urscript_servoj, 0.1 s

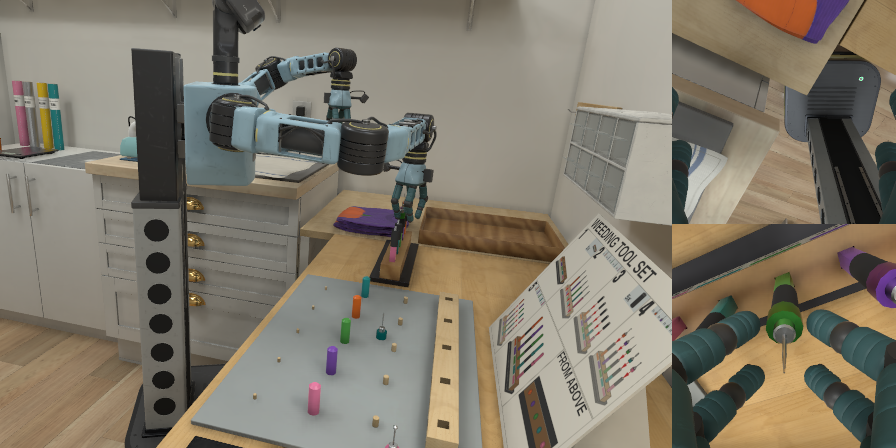R joints 85 35 -82 90 86 -95 11, 512 -141 144, 0 0 -100, 73 68 -1, 25, tips 18 -21 131, 19 20 131, -19 20 131, -19 -20 131. L joints 132 59 -107 115 -63 98 -35, 393 225 299, 0 0 -100, 0 -100 0, 112, tips 19 66 131, 19 -66 131, -19 -66 131, -19 66 131. Torso joints 622. Base. Camera 66 -1250 466, 22 93 -29, 98 -21 6
servoj([1.4783, 0.6104, -1.4321, 1.5661, 1.4926, -1.6593, 0.1965]) # right
rq_move(199) # right
set_thumb([0.018, -0.021, 0.131]) # right
set_index([0.019, 0.020, 0.131]) # right
set_middle([-0.019, 0.020, 0.131]) # right
set_ring([-0.019, -0.020, 0.131]) # right
servoj([2.2952, 1.0238, -1.8674, 2.0118, -1.0999, 1.7151, -0.6040]) # left
rq_move(0) # left
set_thumb([0.019, 0.066, 0.131]) # left
set_index([0.019, -0.066, 0.131]) # left
set_middle([-0.019, -0.066, 0.131]) # left
set_ring([-0.019, 0.066, 0.131]) # left
set_torso([0.622])
set_base([0.000, 0.000, 0.0000])

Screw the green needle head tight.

servoj([1.4772, 0.6093, -1.4323, 1.5651, 1.4907, -1.6587, 0.1774]) # right
set_middle([-0.019, 0.021, 0.131]) # right
set_base([0.000, 0.000, 0.0003])
